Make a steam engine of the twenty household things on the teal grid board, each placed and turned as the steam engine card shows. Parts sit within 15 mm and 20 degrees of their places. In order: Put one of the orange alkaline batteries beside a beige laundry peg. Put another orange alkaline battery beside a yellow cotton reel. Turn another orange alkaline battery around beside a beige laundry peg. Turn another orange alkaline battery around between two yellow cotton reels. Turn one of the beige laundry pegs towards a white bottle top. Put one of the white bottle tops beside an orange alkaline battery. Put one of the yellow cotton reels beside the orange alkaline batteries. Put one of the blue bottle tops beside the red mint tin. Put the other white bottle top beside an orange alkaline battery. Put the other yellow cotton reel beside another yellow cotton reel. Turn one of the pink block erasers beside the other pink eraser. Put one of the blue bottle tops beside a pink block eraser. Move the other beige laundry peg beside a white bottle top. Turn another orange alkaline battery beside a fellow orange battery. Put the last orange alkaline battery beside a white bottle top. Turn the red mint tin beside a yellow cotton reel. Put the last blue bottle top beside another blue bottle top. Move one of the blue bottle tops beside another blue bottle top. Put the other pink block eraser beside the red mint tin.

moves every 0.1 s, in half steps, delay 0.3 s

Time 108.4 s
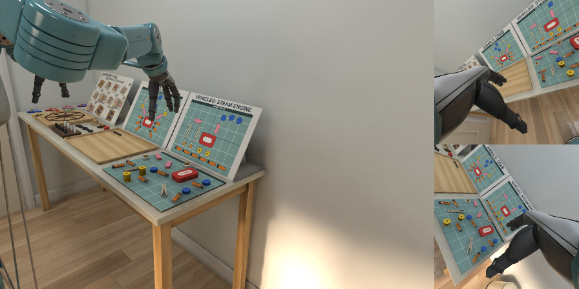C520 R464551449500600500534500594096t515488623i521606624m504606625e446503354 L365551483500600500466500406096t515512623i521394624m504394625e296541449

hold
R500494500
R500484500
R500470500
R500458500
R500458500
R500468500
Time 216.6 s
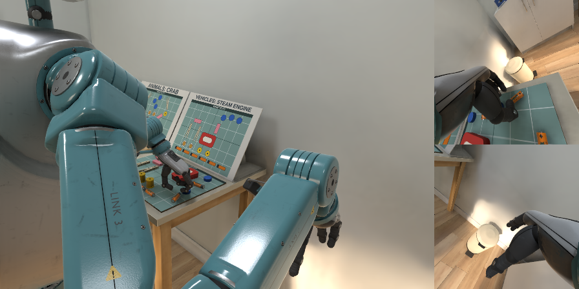C520 R548590354500600500570500571096t515488623i521606624m504606625e488561283 L473619453500600500404500530013t517473606i517433607m506456574e388552494

L500512500t500495500i500505500
hold
Li500505500
Li500505500
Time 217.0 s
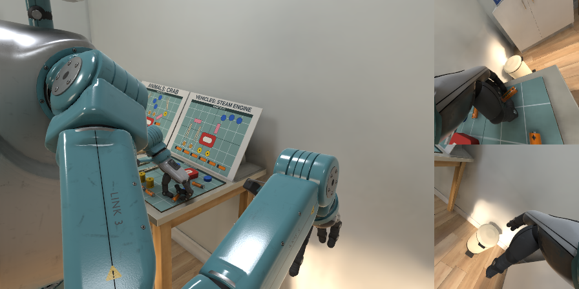C520 R548590354500600500570500571096t515488623i521606624m504606625e488561283 L473625453500600500404500530011t518472606i517434607m506456574e389556492

Lt500499500
Lt500498500i500505500
Lt500497500i500505500
Lt500500499i500501500
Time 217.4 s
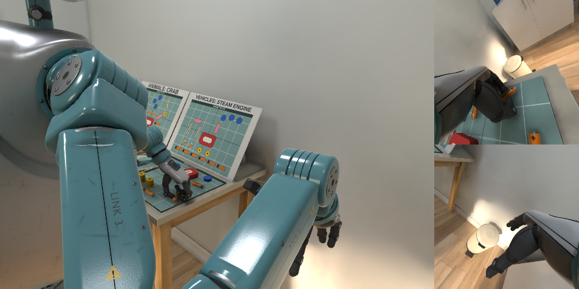C520 R548590354500600500570500571096t515488623i521606624m504606625e488561283 L473626453500600500404500530005t517468606i518440607m506456574e389556492

Lt501498498i501502498m500500498
L498490501t501496497i501504497m500500497
L500476500t501495497i501505497m500500497
L502460499t500495498i501506498m500500497
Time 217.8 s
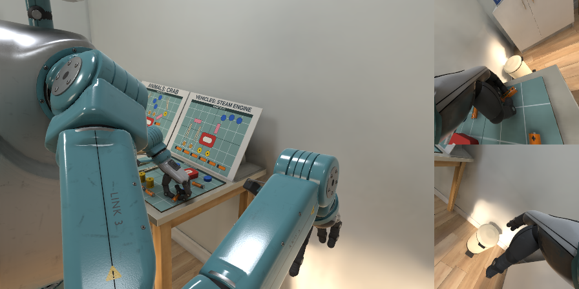C520 R548590354500600500570500571096t515488623i521606624m504606625e488561283 L473625453500600500404500530003t517468607i518441608m506456574e389556492

L500452500500498500500m500500497e499474513
L493454499500486500500m500500497e493484509
L487464494500468500500t500495498m500500497
L477482492500448500500m500500497
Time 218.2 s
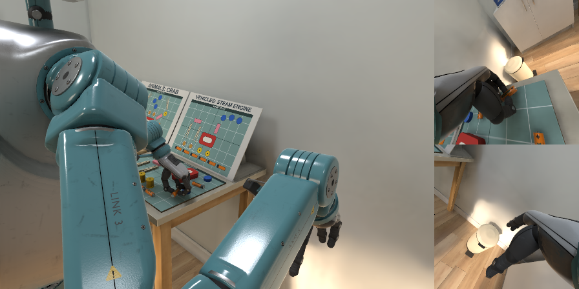C520 R548590354500600500570500571096t515488623i521606624m504606625e488561283 L473621453500600500404500530002t518466605i519442607m506456571e388554493

L473494491500434500500
L470500490500428500500m500500497
L470500490500426500500e503552464
L470506490502426499500e512552461
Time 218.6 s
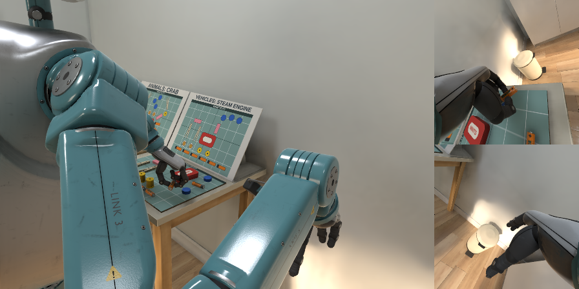C520 R548590354500600500570500571096t515488623i521606624m504606625e488561283 L469613452500600500400500501002t518466606i519442608m506456567e385555493

L470512488502430499500t501495498m500499498e518554454
L475514491501442502500e518546458
L483514494501458502500e514532466
L491510495503478501500
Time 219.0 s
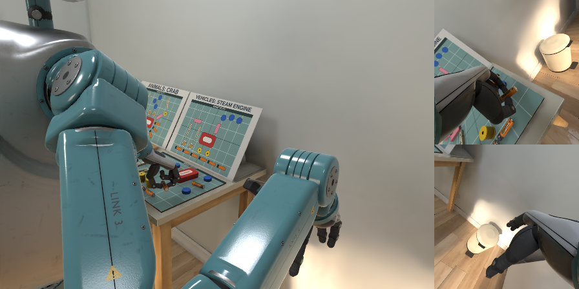C520 R548590354500600500570500571096t515488623i521606624m504606625e488561283 L463614450501600500414500449002t517466606i519442608m506456564e384567486

L497504497
hold
L500500500500500500500
hold
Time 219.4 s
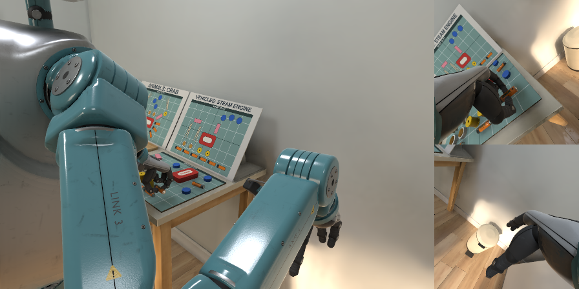C520 R548590354500600500570500571096t515488623i521606624m504606625e488561283 L460616449500600500430500428002t518466606i519442608m506455563e387574479

L500502500
L500516500
L500530500
L500536500
L500534500
L499526498
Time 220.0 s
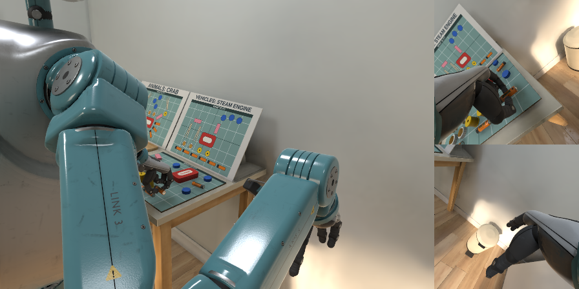C520 R548590354500600500570500571096t515488623i521606624m504606625e488561283 L460618449500600500430500428002t518466606i519442608m506455563e387574479

L500516500t500496499i500504498
L500508500t500499499i500502499
L500504500t500501500i500499500
Lt500501500
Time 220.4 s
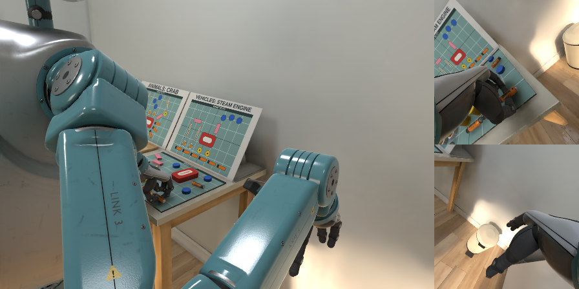C520 R548590354500600500570500571096t515488623i521606624m504606625e488561283 L460625449500600500430500428002t518466606i519442608m506455563e385576477

Lt500503500i500498500
Lt500503501i500497500
Lt500505501i500494500m500500502
Lt500504500i499494500m500501506
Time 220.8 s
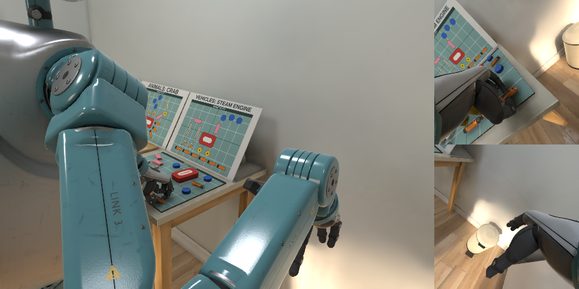C520 R548590354500600500570500571096t515488623i521606624m504606625e488561283 L460626448500600500430500428004t518467606i519441608m506455563e385576477

hold
L500500500t499503500i499499500m500500506
L500488500m500500506
L500474500t500499500i500501500
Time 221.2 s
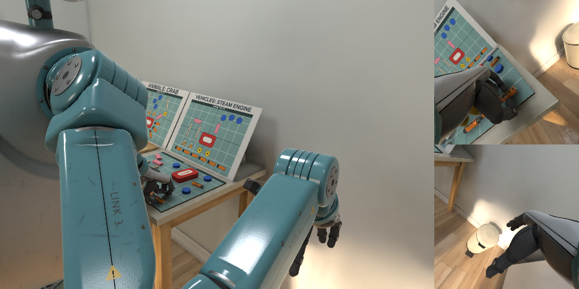C520 R548590354500600500570500571096t515488623i521606624m504606625e488561283 L460626448500600500430500428010t518471607i518436608m506456565e385576477

L500462500t500495499i500503499m500500502e511488511
L503456503t501494498i501504498m500500498
L521458515498496501500t500497499i500502499m500500499
L543466532498494501500t500502500i500498500m500500501
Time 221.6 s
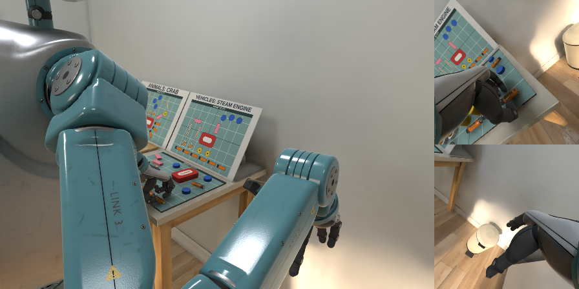C520 R548590354500600500570500571096t515488623i521606624m504606625e488561283 L460623448500600500430500428013t517473607i517435607m506456573e385576477

L569482554500490500500t500504501i499496501
L590494569502486499500t500504501i499496501m500500502e556480506
L599498575500486500500e565476502
L596498574500486500500i500499501e563478496
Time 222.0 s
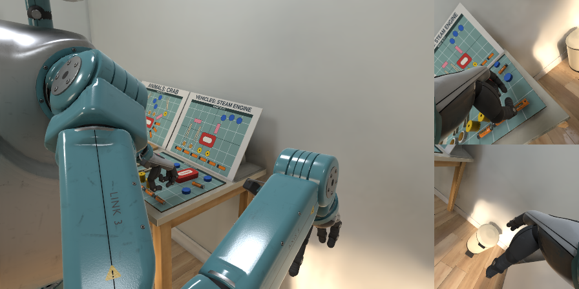C520 R548590354500600500570500571096t515488623i521606624m504606625e488561283 L464614452500600500432500427007t517469605i518437606m506456572e390573480

L578498561502490499500
L556500544501492497500
L529500523
L509500507
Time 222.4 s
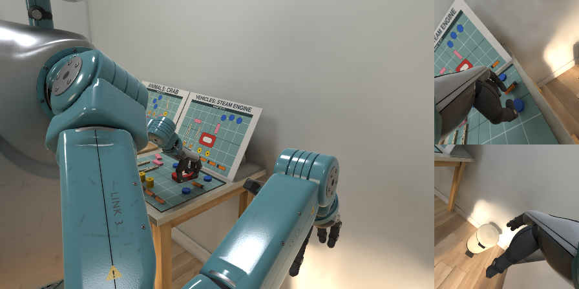C520 R548590354500600500570500571096t515488623i521606624m504606625e488561283 L482614466499600500439499421012t517473606i517433607m507456574e403569480

hold
hold
L500520500
L500540500
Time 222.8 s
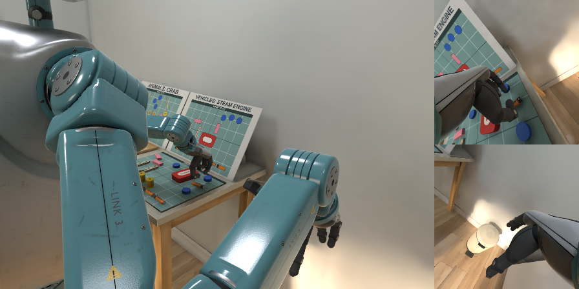C520 R548590354500600500570500571096t515488623i521606624m504606625e488561283 L492614474500600500443500418013t518473606i517433608m506456574e408567479

L500548500
L500544500
L500536500
L500522500t500497500i500503500
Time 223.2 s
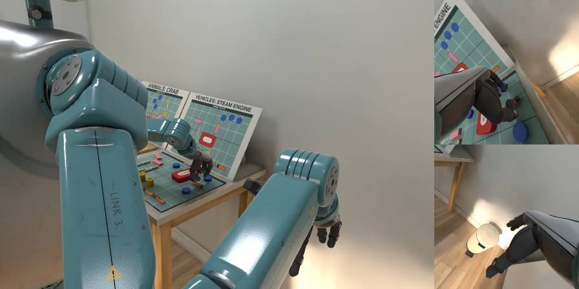C520 R548590354500600500570500571096t515488623i521606624m504606625e488561283 L492618473500600500443500418013t518473606i517433608m506456574e407569477

L500510500t500495500i500505500
L500504500i500505500
Li501505500
L499502498i501505500
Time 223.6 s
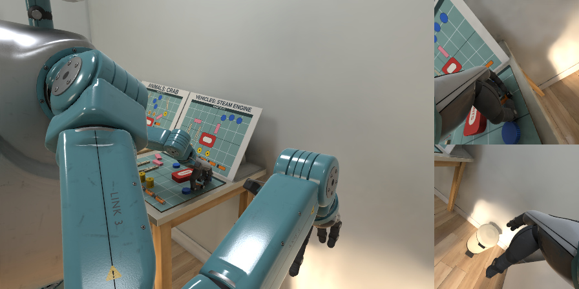C520 R548590354500600500570500571096t515488623i521606624m504606625e488561283 L492625474500600500443500418012t518473606i517434608m506456574e407571475

Lt500499500i501505500
Lt500498500i500505500
Lt500501500i500501500
Lt500498498i500502498m500500499
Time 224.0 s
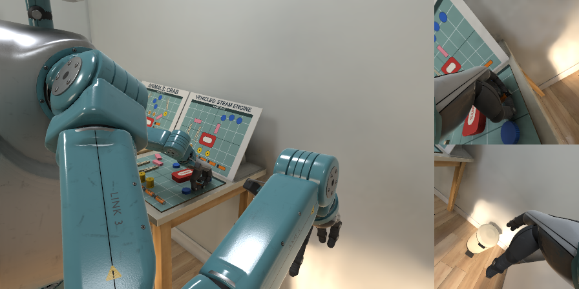C520 R548590354500600500570500571096t515488623i521606624m504606625e488561283 L492626474500600500443500418005t518468606i518439608m507456574e407571475

Lt501496497i501504497m500500497
L500490500t501495497e503492507
L500474500t501495498i501505498m500500497
L501458502i501506498m500500497
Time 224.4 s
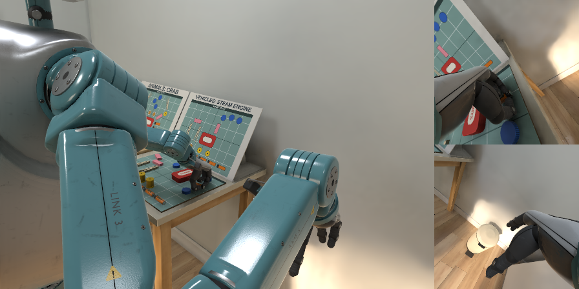C520 R548590354500600500570500571096t515488623i521606624m504606625e488561283 L492626474500600500443500418004t517468606i518441608m507456574e407571475

L498452501500502500500m500500497
L492456501501510502500m500500497
L484466502501524502500
L472480505500542500500m500500497
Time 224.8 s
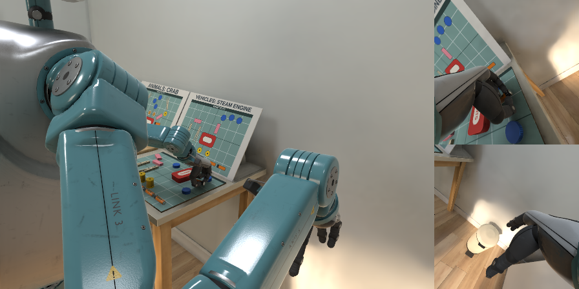C520 R548590354500600500570500571096t515488623i521606624m504606625e488561283 L492621473501600500443500418002t518466606i519442607m507456570e407569477

L460494507498558501500e427472549
L451500507498570501500m500500497e418462552
L447500506498576501500e415456547
L447500506500578500500e424452541
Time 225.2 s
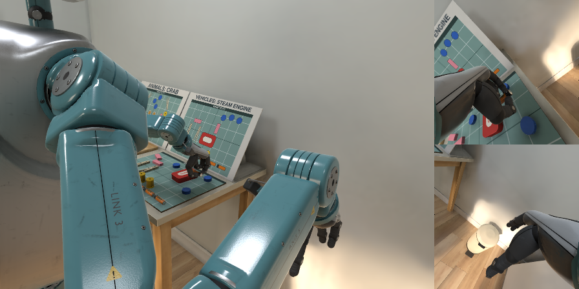C520 R549590354500600500570500571096t515488623i521606624m504606625e488561283 L488613474500600501429500430002t518466606i519442607m507456567e401566482

L447500506500578500500m500499498
L447500506498578501500
L445500509496576501500
L447500508498576501500
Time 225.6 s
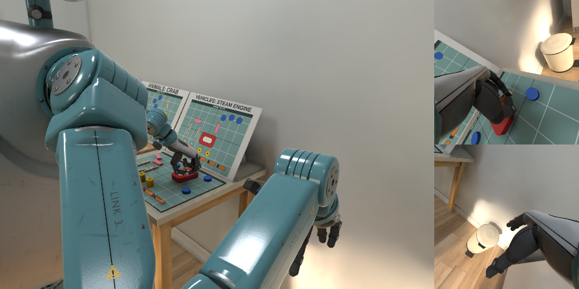C520 R548590354500600500570500571096t515488623i521606624m504606625e488561283 L477613475500600501403500477002t518466606i519442607m507456564e384557492

L449500507497574499500
L449500507497576499500
L449500507498578501500
L448500506498578501500
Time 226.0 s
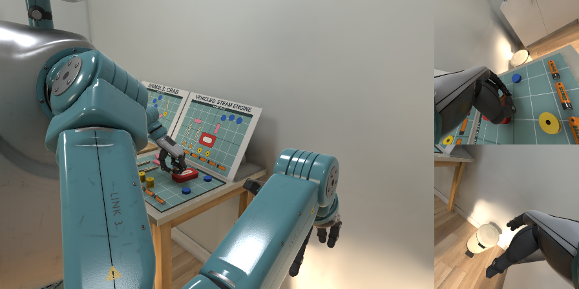C520 R548590354500600500570500571096t515488623i521606624m504606625e488561283 L465613476499600501406499533002t518466606i519442607m507455562e375547497

L447500506499578503500
L445502507499578503500
L447500506501578502500
L447500506501578502500e525492503
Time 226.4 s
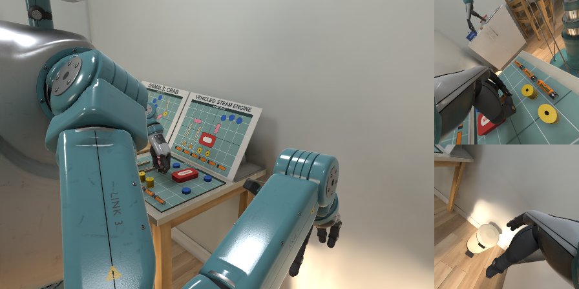C520 R548590354500600500570500571096t515488623i521606624m504606625e488561283 L454613478501600500438500578002t518466606i519442607m507455562e374545498

L447500506499578503500e525490503
L447500506499578503500e522494502
L447502506501578502500e518496501
L449506507501574502500e513496501
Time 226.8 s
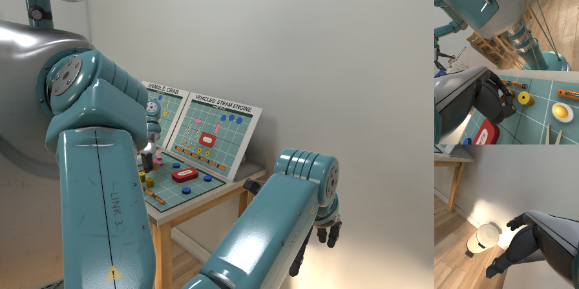C520 R548590354500600500570500571096t515488623i521606624m504606625e488561283 L442613479501600501491500600002t518466606i519442607m507455562e377545498

L454512508501568502500
L465514505501554502500
L477514503501536502500
L487508501501518502500
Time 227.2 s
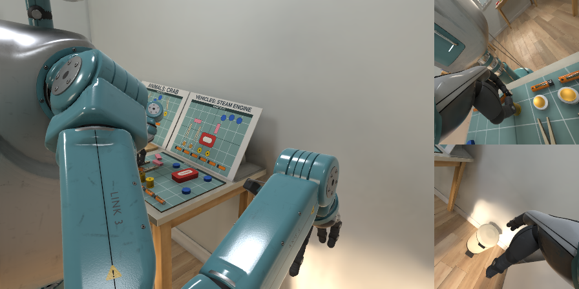C520 R548590354500600500570500571096t515488623i521606624m504606625e488561283 L431614480501600500546500589002t518466606i519442607m507455562e380543499

hold
hold
L500500500500500500500
L500502500
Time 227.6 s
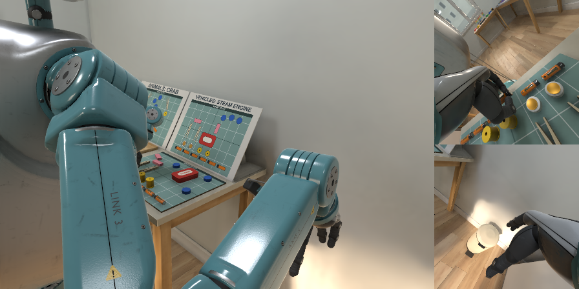C520 R548590354500600500570500571096t515488623i521606624m504606625e488561283 L426616481500600500569500572002t518466606i519442607m507455562e380544498

L500514500
L500528500
L500534500t499496498i501506497
L500534500
L500528500
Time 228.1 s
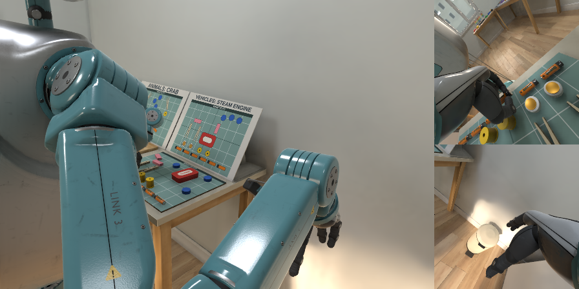C520 R548590354500600500570500571096t515488623i521606624m504606625e488561283 L425618481500600500570500572002t518466606i519442607m507455562e381544498

L500518500i501505498
L500508500t500499499i500502499
L500504500t500501500i500499500
Lt500502500
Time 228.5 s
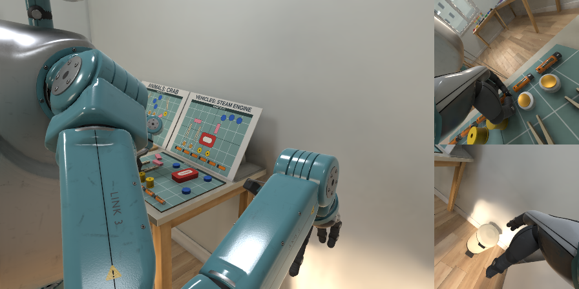C520 R548590354500600500570500571096t515488623i521606624m504606625e488561283 L425625481500600500570500572002t517466606i518442607m507455562e382548497

Lt500503501i500498500
L500502500t501503501i500498500
Lt500504500i499495500
Lt500504499i499495500
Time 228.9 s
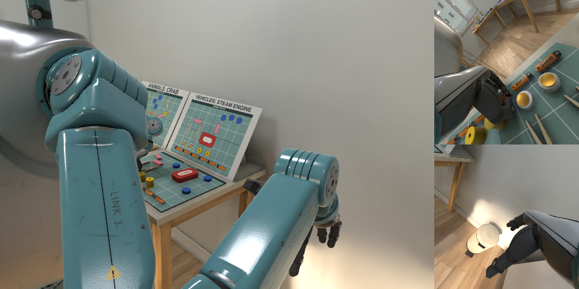C520 R548590354500600500570500571096t515488623i521606624m504606625e488561283 L425626481500600500570500572004t517468606i518441608m507455562e382548497

Lt500504500i499495500
L500500500t500501500
L500488500t500499500
L500474500i500500501m500501512
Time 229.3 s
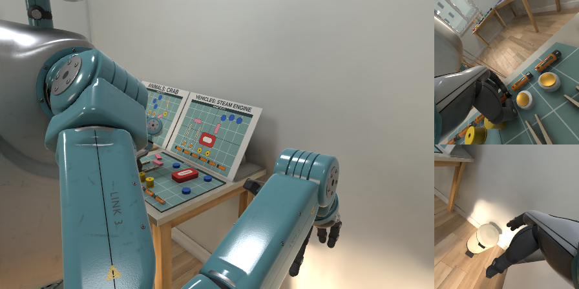C520 R548590354500600500570500571096t515488623i521606624m504606625e488561283 L425626481500600500570500572010t517471606i518437607m507455562e383548497

L500458500t500497499i501504499m500501510
L500444500t500500501i500500501m499500510e490470513
L500442500t500500501
L500450500i499498501
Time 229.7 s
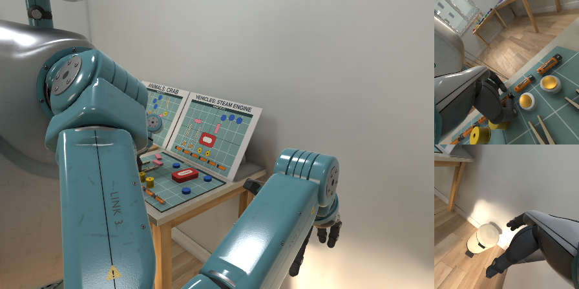C520 R548590354500600500570500571096t515488623i521606624m504606625e488561283 L425622481500600500570500572010t517472606i518435608m507457568e382547497

L500470500
hold
hold
hold
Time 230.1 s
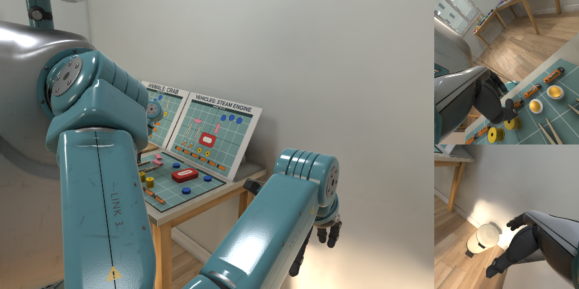C520 R548590354500600500570500571096t515488623i521606624m504606625e488561283 L425611481500600500570500572010t517471607i517435608m506456574e379542499

hold
Lt500502504i500498504m500500503
Lt501509512i498486514m500499517
Lt502523517i502472517m499480540
Lt497533513i504468511m498447546
Lt499530505i505478503m501446532
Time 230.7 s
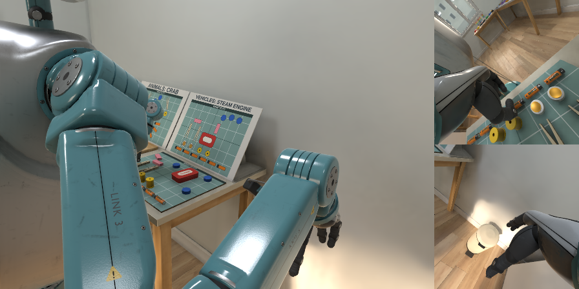C520 R548590354500600500570500571096t515488623i521606624m504606625e488561283 L425610481500600500570500572011t517472607i517434609m506456575e379541499

Lt499518500i505491500
Lt499508499i504495499m502482500
Lt498504499m501490499
Li501497499
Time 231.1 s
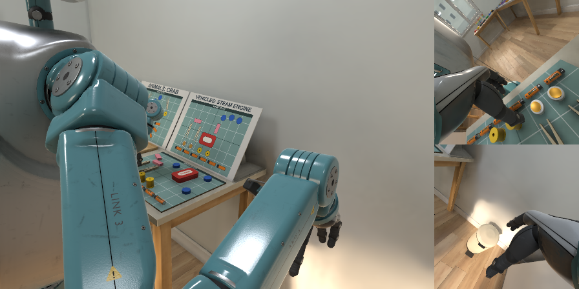C520 R548590354500600500570500571096t515488623i521606624m504606625e488561283 L425610481500600500570500572081t516503625i520400626m504414625e379541499

L507496501500494500500t499492501i500506501m500508500
L519490503500484500500t500489501i500512501m500513500
L537490507500470500500t500488501i500512500m500512500
L556496510500454500500t500498500i500499500m500500501
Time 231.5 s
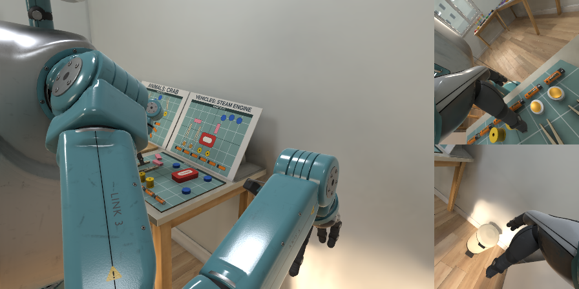C520 R548590354500600500570500571096t515488623i521606624m504606625e488561283 L425610481500600500570500572096t515512623i524395625m507395625e379541499

L569500511500440500500t500493500i500501500m500502500
L577500514500432500500t500496500i500504500m500504500
L581500515501430497500t500497501i500503500m500503500e525502497
L583500514501428497500t500499500i500499500m500501500
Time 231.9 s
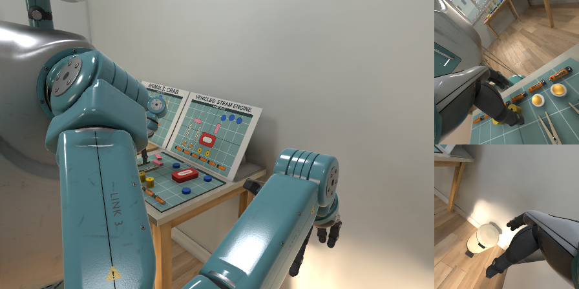C520 R548590354500600500570500571096t515488623i521606624m504606625e488561283 L433609482500600500552500585078t515500625i524406626m507407625e383542499

L582498517502428499500t500501500i500498500
L581500515500428500500t500496500i500502500m500503500
L579500514499430498500t500492500i500505500m500505500
L574500513501434497500t500500499i500500499m500501500e514500497
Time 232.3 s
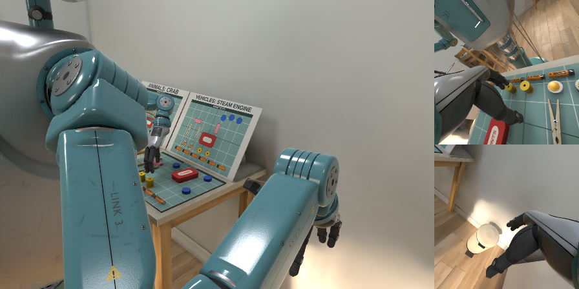C520 R548590354500600500570500571096t515488623i521606624m504606625e488561283 L450609486500600500503500600074t515497625i524407626m506409626e388543498

L563500512501446497500t500502500i500499500e512496497
L546500507501462497500i500500499
L526500505502478499500t500502500i500502500
L510500503502490499500
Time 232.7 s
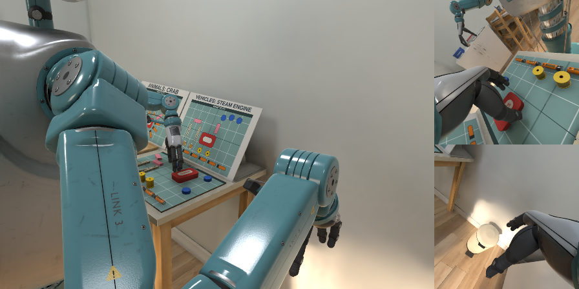C520 R548590354500600500570500571096t515488623i521606624m504606625e488561283 L467609489499600499453500588065t515492625i524410626m506412626e392544497

hold
hold
L500500500
L500510500
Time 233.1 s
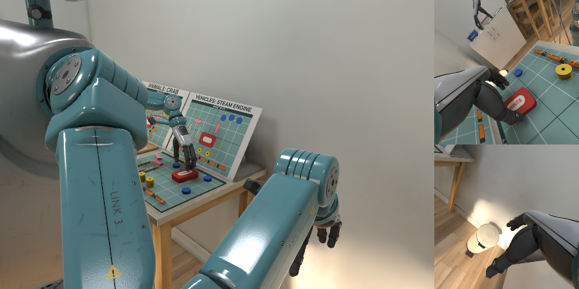C520 R548590354500600500570500571096t515488623i521606624m504606625e488561283 L474609490500600500436500577070t515496625i524410625m507410625e394544497

L499528498
L499540498
L500544500
L501538502
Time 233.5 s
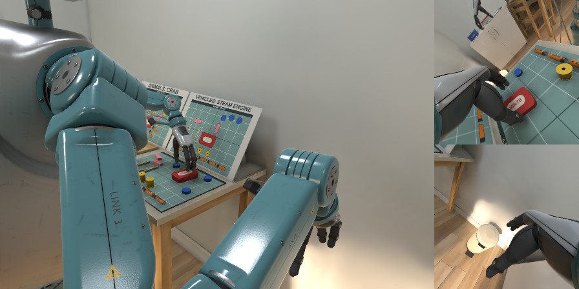C520 R548590354500600500570500571096t515488623i521606624m504606625e488561283 L474609490500600500436500577070t515496625i524410625m507410625e394545496

L500526500
L500514500t500496500i500505500m500505500
L500506500
L500502500t500496500i500505500m500505500
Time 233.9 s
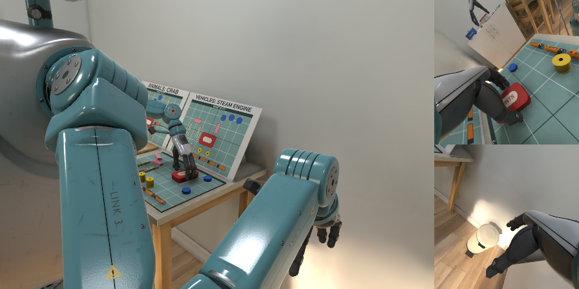C520 R548590354500600500570500571096t515488623i521606624m504606625e488561283 L474618490500600500436500577070t515496625i524410625m507410625e396549494

Lt500496500i500505500m500505500
Lt500496500i500505500m500505500
Lt500496500i500505500m500505500
Lt500496500i500505500m500505500
